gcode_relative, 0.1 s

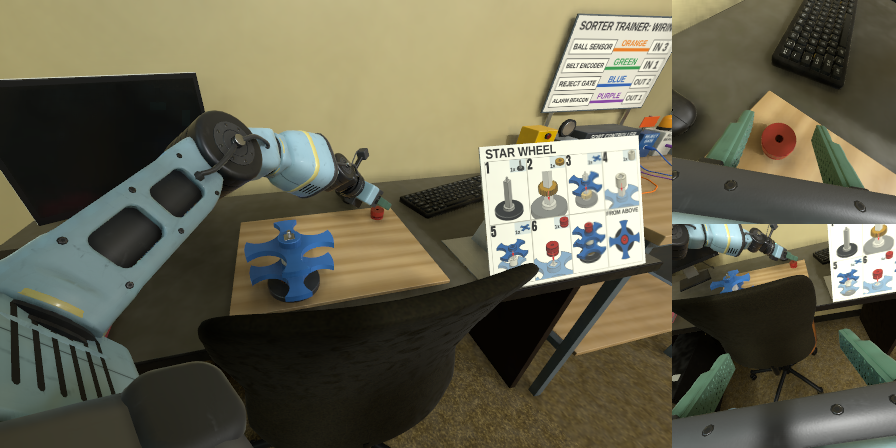R 405 -133 276, 43 79 -44, 88 -47 1, 110. L 811 469 65, 79 -8 -61, -11 -99 -3, 62. Base. Head 44 32. Camera 223 63 428, 61 59 -53, 70 -71 0

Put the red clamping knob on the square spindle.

T2 G91 G1 X0.7 Y-0.5 Z-7.7
